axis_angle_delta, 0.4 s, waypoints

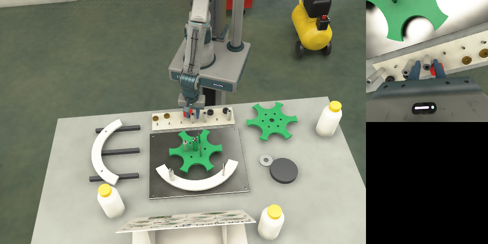R 402 82 46, 0 0 -100, 20 -98 0, 34. Base. Camera 1307 450 1259, -56 -26 -79, -34 94 -7

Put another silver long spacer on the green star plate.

position: 0.0 0.0 -0.4; rotation: 0.69 -0.37 -0.62 0.2; gripper: 0.0
base: 0.0 0.0 0.0
